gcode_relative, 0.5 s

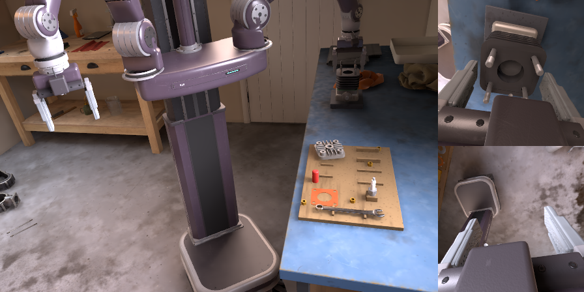R 300 -404 366, 0 0 -100, 0 -100 0, 94. L 5 637 151, 0 0 -100, 63 78 0, 94. Base. Camera 1156 -324 706, -82 26 -51, 37 92 -13

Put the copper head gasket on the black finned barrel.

T1 G91 G1 X-0.3 Y-0.8 Z-0.2
T2 G91 G1 X67.7 Y-64.1 Z37.4 A0.1 B-0.2 C0.5 S90.0
